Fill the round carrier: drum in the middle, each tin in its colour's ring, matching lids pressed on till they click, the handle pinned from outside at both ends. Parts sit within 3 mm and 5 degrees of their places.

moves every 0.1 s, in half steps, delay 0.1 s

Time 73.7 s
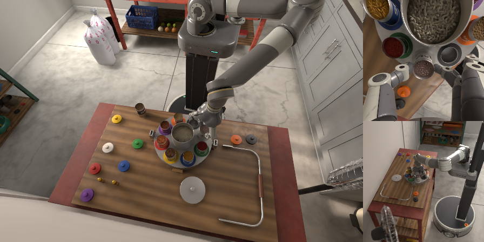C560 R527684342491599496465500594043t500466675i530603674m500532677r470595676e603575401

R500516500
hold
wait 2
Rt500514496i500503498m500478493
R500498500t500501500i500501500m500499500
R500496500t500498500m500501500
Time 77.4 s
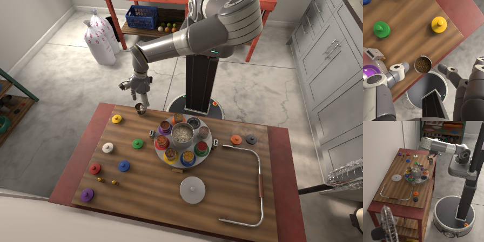C560 R441681380475595482442500582066t500454675i530620661m500543678r470624657e539568362

R498534498498502498500t500507500i500503497m500490499r500498501
R500520500t500501500i500504496m500499500r500500499
R500506500500500500500t500507499i500503498m500489498r500498502
Rt500499501i500505496m500503501r500502498
Rt500503501m500498501
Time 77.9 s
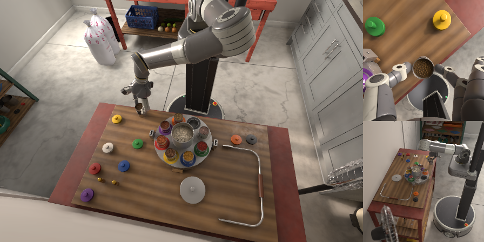C560 R441687380475595482443500582050t500461675i530621660m500534677r470623658e537572361

Rt500510501m500492501
Rt500503499m500495499r500501500
Rt500512497i500498501m500482495r500498502
Rt500521493i500495504m500468488r500494505
Rt500528491i500492506m500460483r500493506
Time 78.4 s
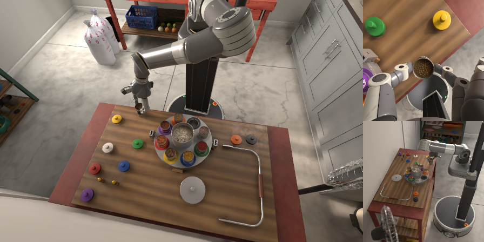C560 R441687380475595482443500582045t500464676i530621661m500532678r470624658e537572361

R500496500t500527491i500493505r500492506
R504482500t500528491i500495503m500459483r500492506
R512468497500502500500i500499501r500492506
R533460490500506500500i500501499r500492505e549468519
R555454485502510498500r500492505e578464530
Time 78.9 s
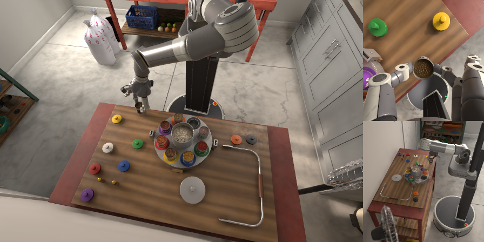C560 R443683379475595482444501583043t500465675i530606672m500531677r470612667e543567364

R573452478502514498500r500492505
R583454473502516498500i500503498r500492505
R587454473502516498500r500492504
R587456473502516498500r500492504
R589460475502516498500
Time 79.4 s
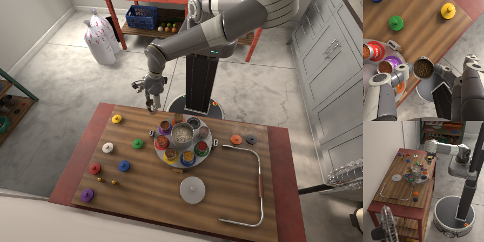C560 R464670373474596487456500590043t500465675i530604673m500531677r470600674e572556380

R591462477502516498500e603498578
R593468477502514498500
R595474479500514500500
R597482481500516500500
R599490482500516498500
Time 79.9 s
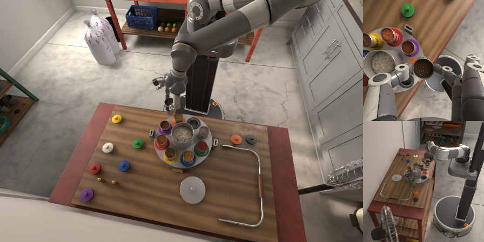C560 R490661367473596491470500595043t500465675i530604673m500531677r470596676e599559404

R591508481500516500500
R581526479500516502500
R567548476500516502500
R551562475500514502500
R529558480500512502500
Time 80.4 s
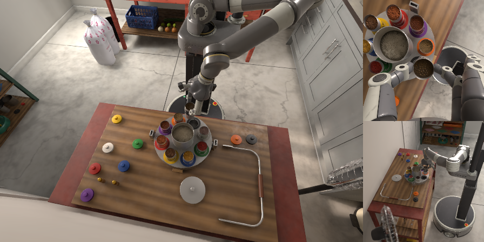C560 R512668362470595495486500599043t500465675i530604673m500531677r470596676e612575418

R517544487500508500500
R508522496
Re502510500
hold
R500500500500500500500
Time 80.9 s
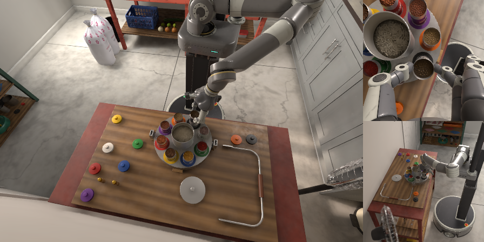C560 R516675359469595497491500600043t500465675i530604673m500531677r470596676e613582417

hold
hold
R498508500
R496518498
R496532498
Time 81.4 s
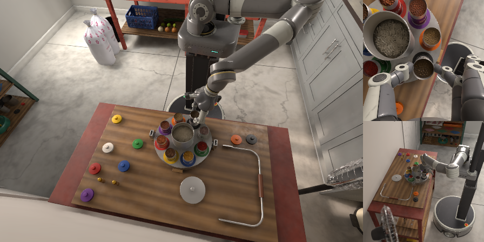C560 R516678359469595497491500600043t500465675i530605672m500531677r470596676e613583416

R498538500
R500536502
R500528500
R500516500
hold
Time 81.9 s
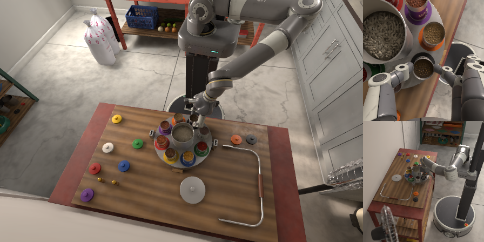C560 R515686359469595497491500600043t500465675i530605672m500531677r470596676e613589415

hold
hold
Rt500521494i500502498m500468489r500499500
R500498500t500507498i500501499m500489497
R500496500t500499500i500501500m500501500r500501500
R500494500t500498500m500502500r500501500
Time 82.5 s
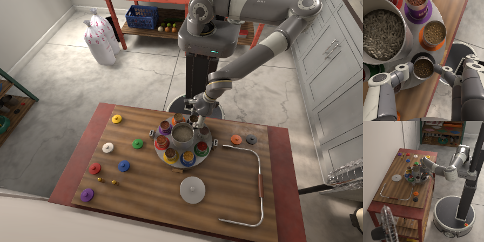C560 R515686359469595497491500600044t500465675i530602674m500532678r470595676e613589415

R500480500t500497500m500502500
R500464500t500496500m500503500
R496454500t500494500i500510493m500506500r500514492
R492452496500498500500t500496500i500513491m500505500r500517490
R479454489500496500500i500513491m500503500r500520487
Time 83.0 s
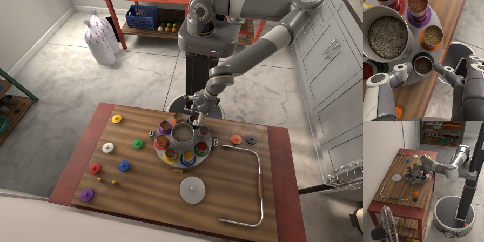C560 R515678359469595497490500600055t500460676i530609670m500538678r470602673e613581416

R467458486500494502500i500511491r500515489
R467470486500492502500i500507494r500511491
R473482487500494500500r500508494
R484490493i500505496
Ri500505496r500503498
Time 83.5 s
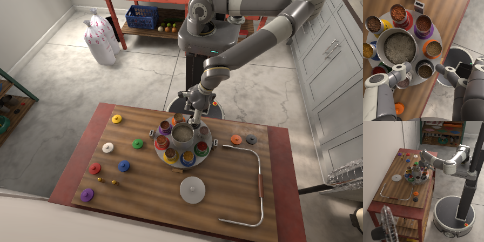C560 R508669355469595495485500599058t500459676i530620661m500539678r470623658e608575410

Ri500504496
hold
Ri500503498m500501500
Rt500492503i500504496m500508502
Rt500476505i500503497m500524504
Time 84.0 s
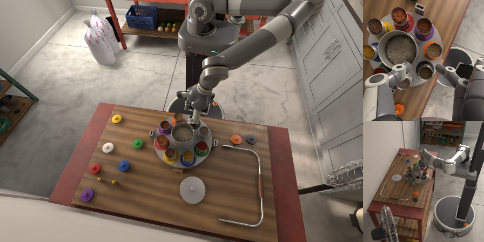C560 R507669355469595495485500599058t500458676i530623659m500540678r470625657e608575410

Rt500460503m500538503
Rt500457498m500537499
Rt500471497m500529496
hold
Rt500491497m500508498
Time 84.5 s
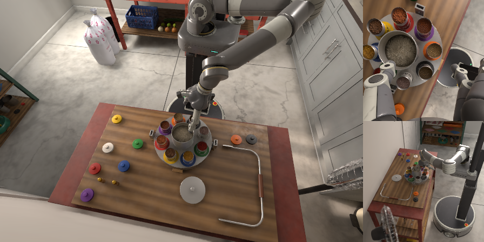C560 R507669355469595495485500599150t500413678i530625657m500586680r470625657e608575410

hold
R496500498500498500500t500501498m500497499
R475498489500494502500t500511499m500488500
R449498477500488502500
R424498464500484500500t500510499m500489499
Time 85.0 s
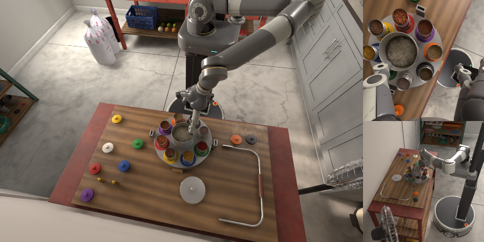C560 R504669354468595494481500598144t500415676i530625657m500582679r470625657e605574405

R409498457500480502500t500508500m500489500e437492417
R403502455500480502500t500508500m500489500e433500418
R403508455498480504500t500507500m500488500e421496420
R401516455498480504500t500507500m500489500e418500425
R401520455500480504500t500507500m500489500e416512429
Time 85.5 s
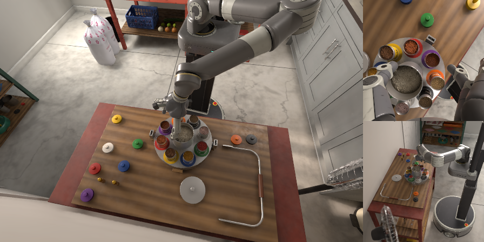C560 R478670341468594489463499593115t500427676i530625657m500565678r470625657e584573381

R405524455500480504500t500507500m500488500e418516436
R407528455498480504500t500508500m500488500e415518443
R405530457498480504500t500509500m500488498e409522447
R405528457498480504500t500509500m500488492e407524453
R405526455498480504500t500509499m500488486e408526459
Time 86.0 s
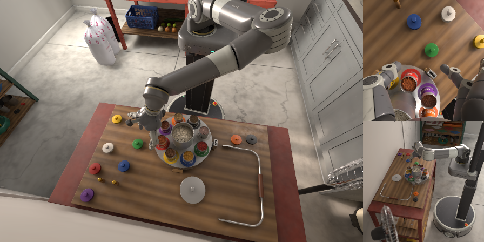C560 R452677329468593484446496584087t500437676i530625657m500547677r470625657e559578365

R405528455498480504500t500510499m500488484e406528465
R405528455498480504500t500510500m500489490e404530471
R405528455498480504500t500511496m500490495e403532477
R407530455498480504500t500512490m500496499e401532484
R407530457498480504500t500512485m500495499e401538490
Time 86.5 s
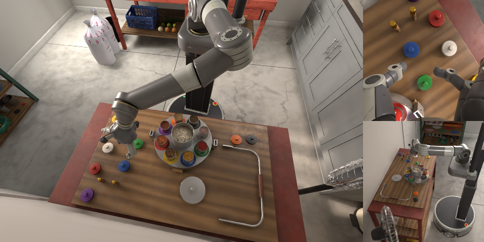C560 R425685316469593478431494572055t500452674i530625657m500529661r470625657e532587358

R405528455496480504500t500512485e398540496
R405530455496480504500t500510490e396540504
R409530457496480504500t500508495e394542510
R416526459496482502500t500506499
R432520466496484502500t500495504m500498499
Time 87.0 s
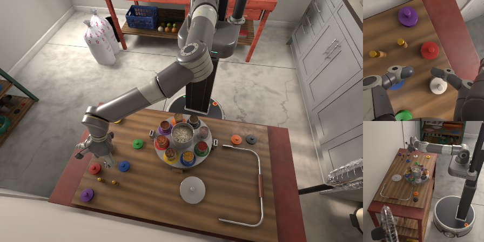C560 R399693304471592472419492558034t500468657i530625657m500526660r470625657e502598360

R451516477498488502500t500503501i500495504m500489496r500497502
R477508487i500500501m500500501r500499500
R496502494m500502501r500501499
Rm500506502
R502500500498500502500
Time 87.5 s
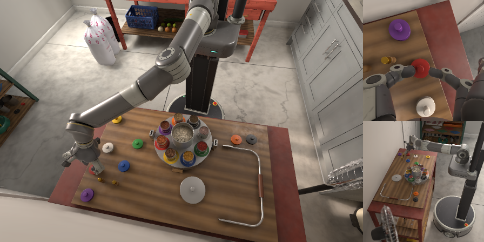C560 R390696299473591470415492552030t500471658i530624658m500524660r470625656e493602362

R500500500
hold
hold
hold
R502514498t500502499m500498499r500499501
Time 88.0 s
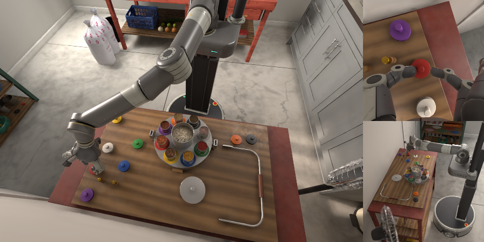C560 R390696299472591469415492552031t500472658i530624657m500526660r470625656e494602362

R502528498t500506498i500496503m500491497r500495504
R500534498500500498500t500503499i500501500m500497499r500499501
R500528498t500507498i500496504m500490496r500495504
R500514500t500499501i500502499m500499501r500502498
R502504500t500503499i500496504m500493498r500496503
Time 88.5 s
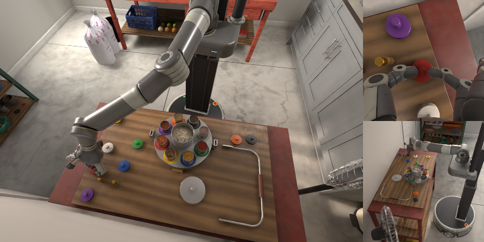C560 R390703299473591469415493552017t500477656i530622659m500517657r470621660e491606363

Rt500498502i500502498m500505503r500504497
Rt500503501i500502498m500499502
Rt500504501m500503502
Rt500505501m500501501
Rt500505500
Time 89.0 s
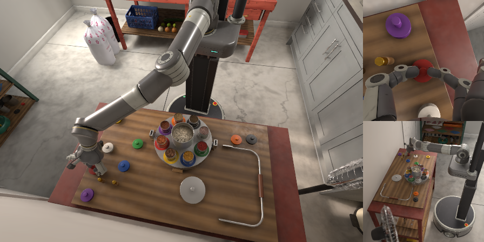C560 R391702299473591469415493552016t500480658i530624657m500519660r470625657e492606363

Rt500502499i500499500m500496499r500499501
Rt500506496i500495505m500486494r500496503
Rt500511493i500493506m500478488r500492506
Rt500508495i500492506m500484491r500492507
R500496500t500505497i500492506m500490495r500492506
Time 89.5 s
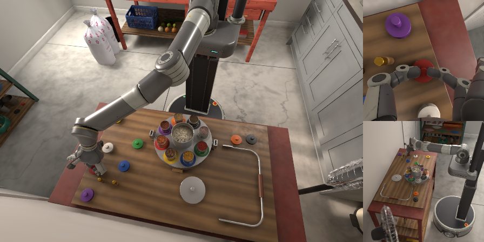C560 R391703299473591469415493552011t500482657i530618663m500516659r470618662e492606363

R502484502i500492506r500492506e510498495
R510472503i500492505r500491506e520486491
R531466510500504500500i500492505r500497502
R555464519500506500500t500507496i500492505m500489494
R576468528500506500500i500492505
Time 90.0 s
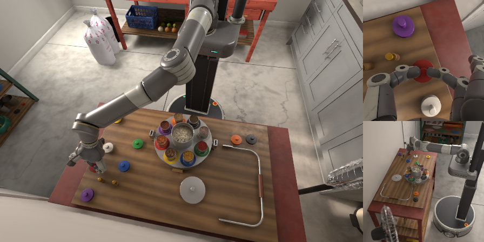C560 R399695302472591469417493555012t500481657i530605671m500516659r470604673e502599360

R586468531502508500500t500508496i500492505m500487493
R590468533502508500500t500510495i500494503m500484491e602460488
R592470533502508500500t500511494m500482490r500503498
R592472533502508500500t500513493i500498501m500479488
R592472533502508500500t500514492i500497501m500477486
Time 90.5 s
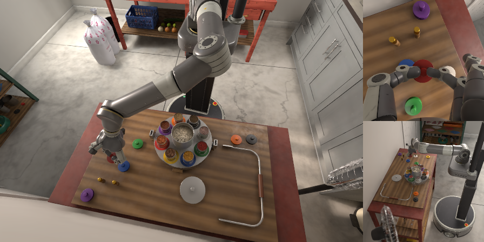C560 R422687310469591471421493560011t500482657i530598675m500516659r470604673e530586358

R592472533502510498500e593470515
R592474533504510498500t500516492m500476486
R590474533504508500500i500499500
R592474533502508500500
R592478533502508500500
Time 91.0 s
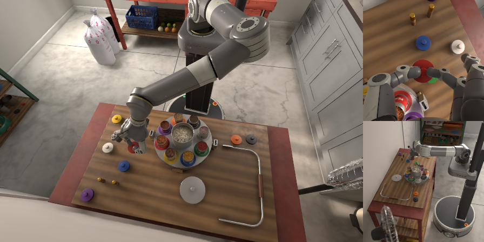C560 R447679320467591474426492567011t500483657i530594676m500516659r470604673e556577364

R592482533502508500500e591480543
R590488533502508500500e587488545
R584496531502508498500e581496546
R565502524500508498500e558500537
R545508516e540502526
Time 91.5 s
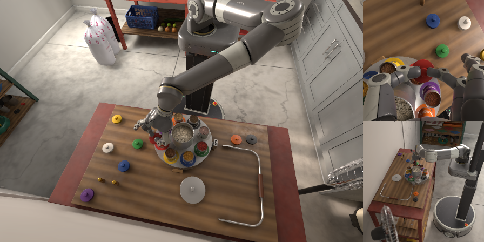C560 R470677328465591476431493572011t500483657i530594676m500516659r470604673e578574376

R522506507502502500500e519502513
Rt500514492m500477486e506502504
R500500500t500510495i500497501m500481490r500502499
Rt500507497i500495502m500487494r500501499
R500502500t500506497i500498501m500488494r500502499
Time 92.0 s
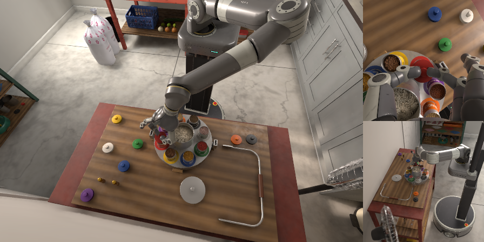C560 R473678329465591477432492573011t500482657i530592677m500516660r470605672e581574378

R500512498
R500520496i500502499r500499500
R500520496i500502499r500500499
R500518498
R500522500i500502500r500496502
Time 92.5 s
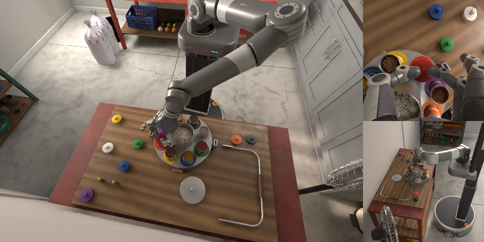C560 R473682329465591478432492573012t500482658i530593677m500516660r470605671e580577377

R498528500r500493504
R500532500t500508497i500501500m500486493r500492504
R500540502t500509497m500484493
R500540502t500510497m500481492
Rt500511497m500479491r500497501
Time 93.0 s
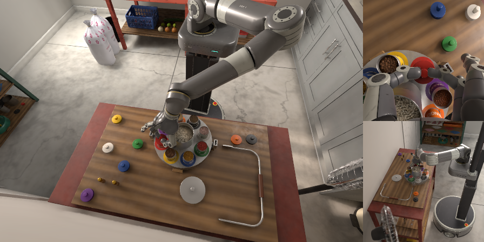C560 R473685328466591476432493573011t500483653i530595677m500517657r470597675e580579376

Rt500512497m500476490
Rt500513496m500474488
hold
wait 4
R500524502t500510498m500480492
R500512504t500503499m500492498
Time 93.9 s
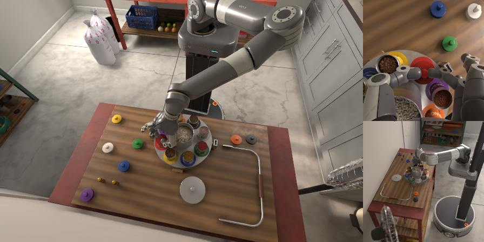C560 R473685328466591477432493573011t500484653i530595677m500517657r470595676e579579376

R500502502t500499499m500499500
R500490502t500500499
R500476500t500499499m500500499
R496466496t500499500m500501500
R481472487498498502500t500497499m500503499
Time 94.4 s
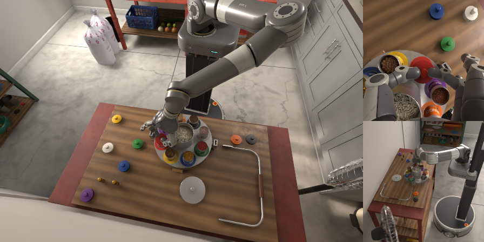C560 R473680328465591477432492573015t500481654i530595677m500519657r470595676e580575377

R460486472496496504500t500497499m500503499
R440500457494494504500t500496500i500505497m500503500r500506497e458524466
R423510446492494506500t500495503i500517491m500503502r500516491
R417514443492494506500t500495504i500517491m500503503r500517491
R415514443492492506500t500496504i500516490m500503503r500516490
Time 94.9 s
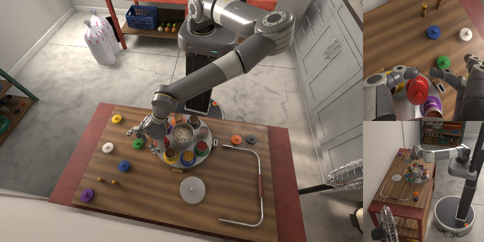C560 R456680316462588471429492570025t500475655i530608670m500523658r470607670e567581368

R415514441490492507500i500513490r500514490
R415514441490492509500i500511491r500512491
R415514441490492509500t500499501i500509493r500509493e426546472
R415514441488492507500m500501500r500505496e425548476
R415516441488492507500i500503498
